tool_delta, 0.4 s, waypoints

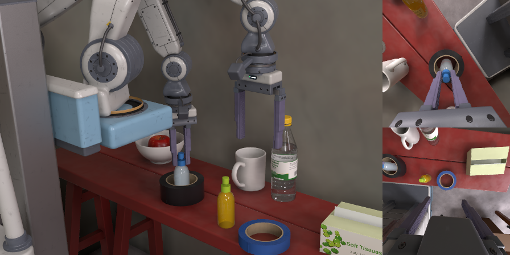R 122 384 1025, 0 100 0, 73 0 -68, 80. L -45 533 1277, 0 100 0, -97 0 -25, 21. Camera 1134, -1 33 94, 100 4 0

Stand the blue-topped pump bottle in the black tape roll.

R500500500 L500500500500500500529
